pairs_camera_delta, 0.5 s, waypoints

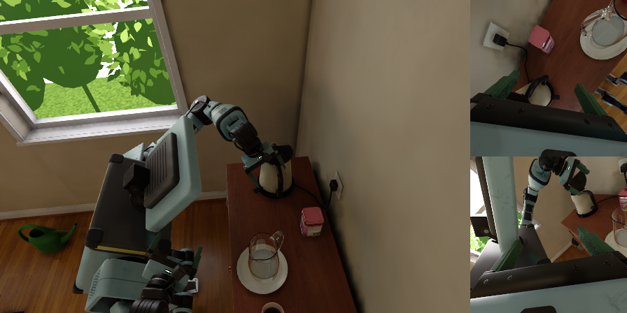R -158 246 828, 18 -56 81, 90 43 10, 110. L 129 66 1097, 47 69 55, -84 54 5, 110. Camera 1167, -8 -67 -74

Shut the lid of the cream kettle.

R: position x=+0 y=+0 z=+0 | L: position x=+31 y=-72 z=+25 rotation rx=+24.9 ry=+3.5 rz=-1.2
